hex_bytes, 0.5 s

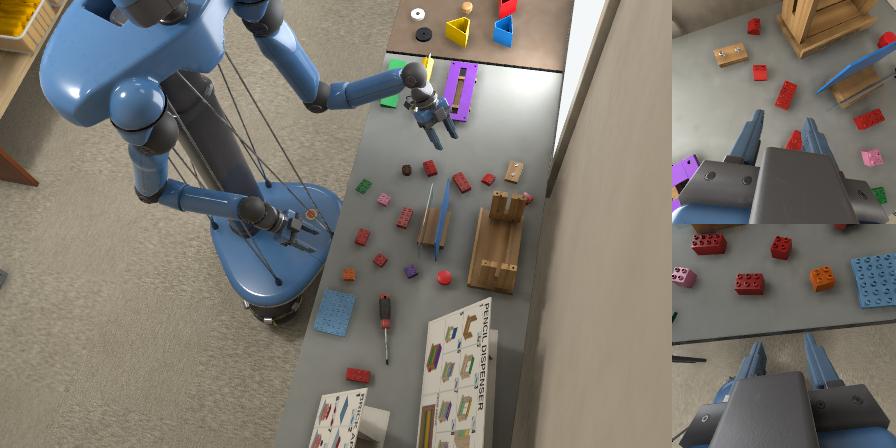R -289 1725 809, 67 73 -13, -19 0 -98, 50. L 125 1635 1075, 38 78 -50, -79 0 -61, 50. Base. Camera 1779, -11 89 44, 99 13 0

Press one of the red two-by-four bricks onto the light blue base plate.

71D7FF8FA80080080076D7288028F9800800800775800800800
